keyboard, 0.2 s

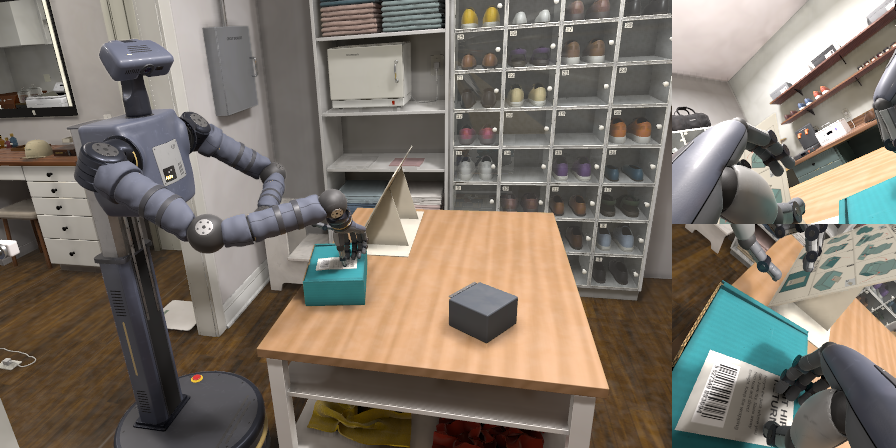R -11 592 1279, 3 100 -3, 32 1 95, 30, tips 15 25 124, 21 70 125, 4 69 125, -12 70 122, -28 72 109. L -44 539 1445, 84 53 -10, -53 84 -4, 30, tips 15 -24 124, 23 -69 125, 6 -69 125, -10 -40 66, -22 -39 60. Base. Camera 1523, -3 36 93, 100 7 0

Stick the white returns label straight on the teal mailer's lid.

R> z5 L> d7 r3 w16
